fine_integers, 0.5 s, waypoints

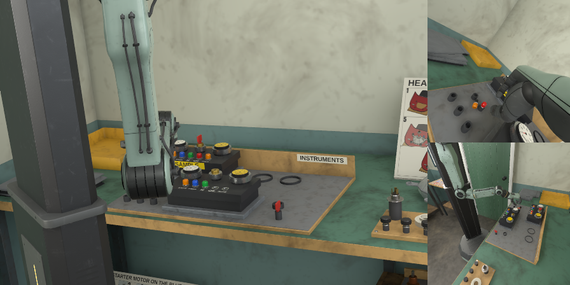R 326 477 109, 15 31 -94, 41 84 34, 11, tips 19 35 148, 20 78 150, 8 52 90, -13 48 80. Base. Camera -476 -1279 747, 47 83 -29, 85 -51 -9
32628,47748,10867,6848,29375,5218,1132,1945,3454,14847,2049,7763,14996,801,5227,8952,-1318,4818,7991,0,0,0

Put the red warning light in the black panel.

33221,50959,7136,7128,30557,421,1172,1885,3409,14898,2021,7774,14992,772,5244,9013,-1317,4817,8002,0,0,0
